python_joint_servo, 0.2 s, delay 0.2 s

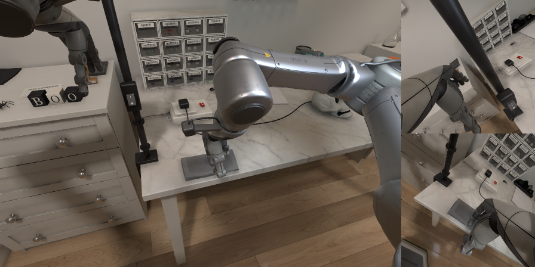R joints 75 59 -52 132 -101 100 -94, 419 -137 76, -27 1 -96, 96 -3 -27, 11, tips 17 32 122, 18 70 124, 7 47 80, -11 44 72. L joints 98 58 -60 123 79 -96 85, 587 99 267, 0 0 -100, -100 0 0, 104, tips 9 10 133, 25 -112 135, 6 -113 135, -11 -113 131. Torso joints 490. Camera 136 -23 448, 73 -20 -65, -27 -96 0
right.servo_j([1.309, 1.038, -0.904, 2.296, -1.756, 1.748, -1.635])
right.gripper.move(0.011)
right.move_thumb(0.017, 0.032, 0.122)
right.move_index(0.018, 0.070, 0.124)
right.move_middle(0.007, 0.047, 0.080)
right.move_ring(-0.011, 0.044, 0.072)
left.servo_j([1.707, 1.015, -1.045, 2.153, 1.377, -1.680, 1.486])
left.gripper.move(0.104)
left.move_thumb(0.009, 0.010, 0.133)
left.move_index(0.025, -0.112, 0.135)
left.move_middle(0.006, -0.113, 0.135)
left.move_ring(-0.011, -0.113, 0.131)
torso.move(0.490)

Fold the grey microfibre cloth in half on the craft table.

right.servo_j([1.318, 1.040, -0.895, 2.276, -1.726, 1.753, -1.655])
right.move_index(0.018, 0.070, 0.123)
